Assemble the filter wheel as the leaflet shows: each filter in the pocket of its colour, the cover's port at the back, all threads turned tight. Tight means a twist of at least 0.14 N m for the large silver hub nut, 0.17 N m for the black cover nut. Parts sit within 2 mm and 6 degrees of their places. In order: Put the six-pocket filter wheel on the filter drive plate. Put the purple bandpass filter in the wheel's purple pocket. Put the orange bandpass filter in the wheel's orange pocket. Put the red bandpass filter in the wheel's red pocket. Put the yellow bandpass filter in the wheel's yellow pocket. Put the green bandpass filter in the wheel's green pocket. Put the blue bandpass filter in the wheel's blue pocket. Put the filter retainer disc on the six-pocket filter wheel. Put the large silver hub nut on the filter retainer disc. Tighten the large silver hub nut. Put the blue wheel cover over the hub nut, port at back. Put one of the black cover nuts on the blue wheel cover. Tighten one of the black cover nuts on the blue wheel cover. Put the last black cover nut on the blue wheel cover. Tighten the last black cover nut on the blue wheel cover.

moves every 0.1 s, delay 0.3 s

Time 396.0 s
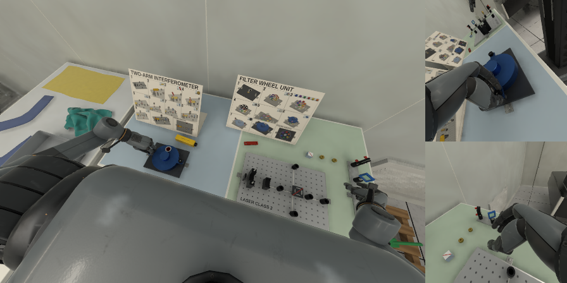C562 R642644278508577564599500488029t517524624i526569625m506570624r487541567e612559177 L417671325500600500401500512011t516468623i525440624m506440625r486457556e383577261 E517562

L500499499500505500500t502477491i499508497m500512495
R500500499 Lt502480493i500507498m500510496
hold
Lt502477491i499509497m500512494
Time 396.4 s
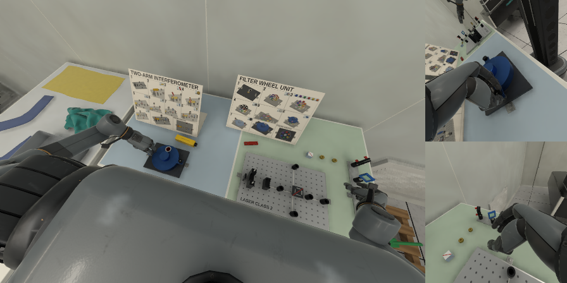C562 R642644278508577564599500488029t517524624i526569625m506570624r487541567e612559177 L417671325500600500404500529011t516468623i525440624m506440625r486457556e384577264 E517562

Lt503474489i499511496m500514493
Lt503471487i499512495m500515492
Lt503472488m500515493
hold
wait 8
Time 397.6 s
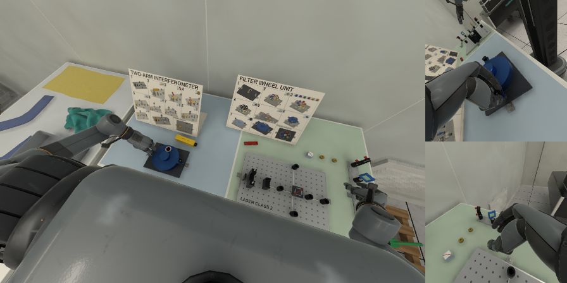C562 R642644278508577564599500488029t517524624i526569625m506570624r487541567e612559177 L417671325501600500404500529011t516467623i525440624m506440625r486457556e384577265 E517562

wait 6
L500500499500511501500
L500500499500520501500
L500499499499514500500
L500499499499505500500t504474490i499510497m500513494
Lt504477491i499508497m500512494
Lt504474489i499510496m500513493
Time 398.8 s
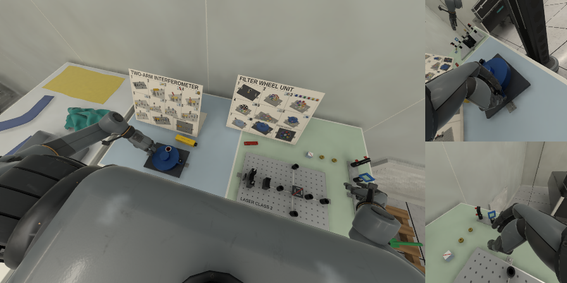C562 R642644278508577564599500488029t517524624i526569625m506570624r487541567e612559177 L417671325500600500411500546011t516468623i525440624m506440625r486457556e385577269 E517562

L500500499500502500500t504471488i499512496m500515493
L500500499500510500500
L499500499500518501500
L499500499500514501500
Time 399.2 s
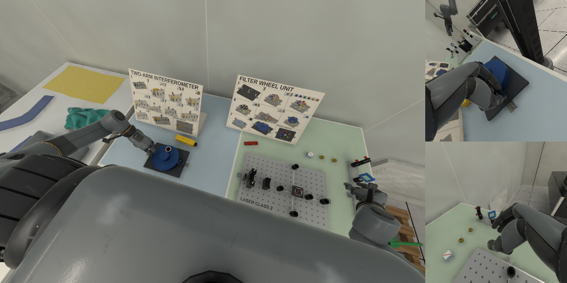C562 R642644278508577564599500488029t517524624i526569625m506570624r487541567e612559177 L417671325500600500412500548011t517468623i525440624m506440624r486457556e385577270 E517562

hold
L499500498500501500500t503475490i499510496m500513494
Lt503472488i499512495m500514493
L499500498500502500500
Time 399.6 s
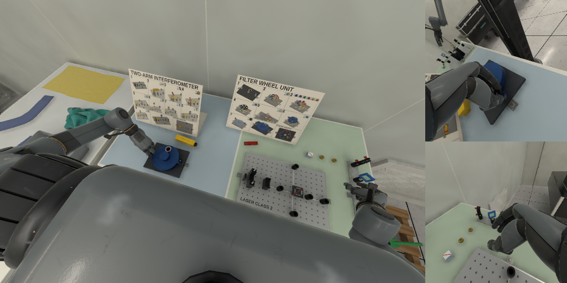C562 R642644278508577564599500488029t517524624i526569625m506570624r487541567e611559177 L416671325500600500422500563011t517467623i525440624m506440624r486457556e386577273 E517562

L499500499500510500500
L499499499500518501500
L499499499500514501500
hold
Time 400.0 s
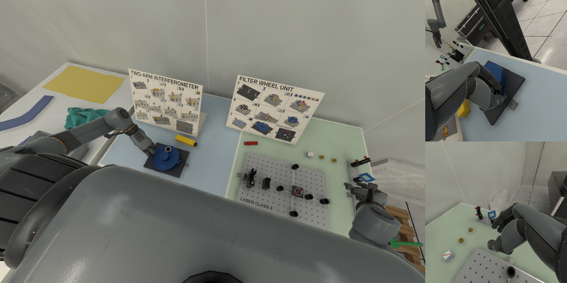C562 R642644278508577564599500488029t517524624i526569625m506570624r487541567e612559177 L416671325501600500425500566011t517467623i525440624m506440624r486457556e386578275 E517562

hold
hold
L498499498500511500500
L498499498500520500500
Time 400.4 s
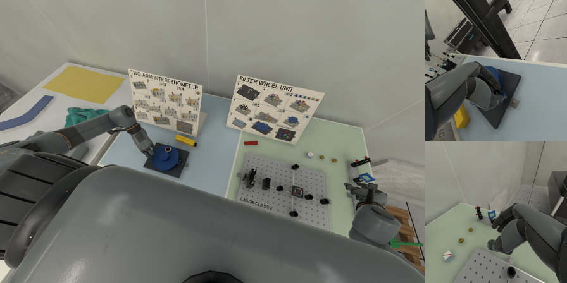C562 R642644278508577564599500488029t517524624i526569625m506570624r487541567e611559177 L416671325500600500436500577011t517467623i525440624m506440624r486457556e387577277 E517562

L498499499500514501500
L498499499500505501500
hold
hold
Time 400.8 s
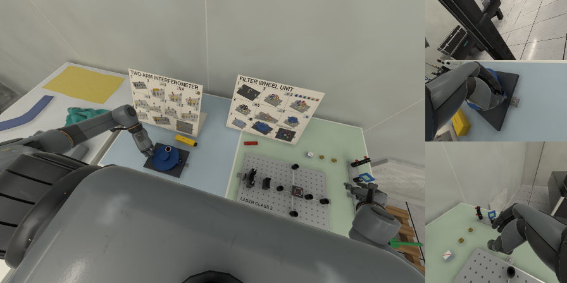C562 R642644278508577564599500488029t517524624i526569625m506570624r487541567e611559177 L416671325501600500450500587011t517467623i525440624m506440624r486457556e388577280 E517562

L498499499500510500500
L497499499500519500500
L497499499500515501500
hold
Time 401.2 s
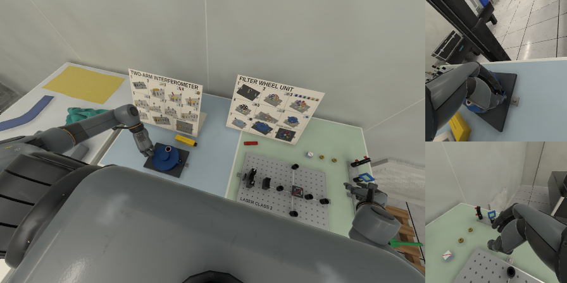C562 R642644278508577564599500488029t517524624i526569625m506570624r487541567e612559177 L416671325500600500454500589011t517467623i525440624m506440624r486457556e388577281 E517562

hold
hold
L497499499500510500500
L497499499500519500500
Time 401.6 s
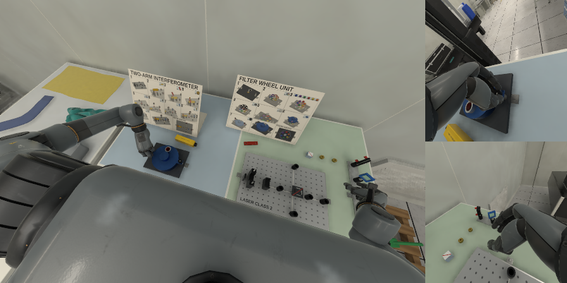C562 R642645278508577564599500488029t517524624i526569625m506570624r487541567e611559177 L416671325500600500469500595011t517467623i525440624m506440624r486457556e389577283 E517562

L497499499500515501500
hold
L496499499
hold
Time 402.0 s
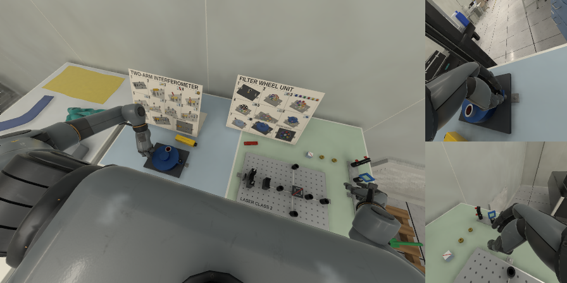C562 R642644278508577564599500488029t517524624i526569625m506570624r487541567e611559177 L416671325501600500486500599011t517467623i525440624m506440624r486457556e390576285 E517562

L496499499500502500500
L496499499500511501500
L496499500500519501500
L496499500500514501500
